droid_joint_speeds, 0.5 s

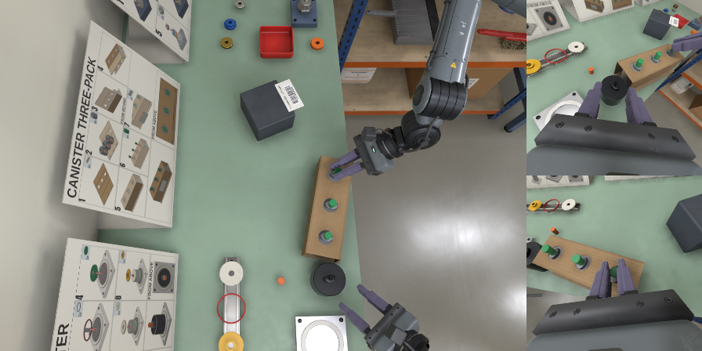R joints 101 24 -106 112 -52 -37 -32, 552 8 104, 67 29 -68, 39 -92 0, 16. L joints 38 88 -44 122 -31 5 -99, 511 305 136, 61 -54 -57, -66 -75 0, 44. Torso joints 374. Base. Camera 720 333 954, 1 -32 -95, -99 -11 3

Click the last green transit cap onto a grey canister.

[-0.05, 0.00, -0.03, -0.01, 0.05, -0.04, -0.04, 1.00, 0.00, 0.01, 0.00, 0.01, 0.01, 0.00, 0.00, 0.53, -0.001, 0.000, 0.000, 0.000]
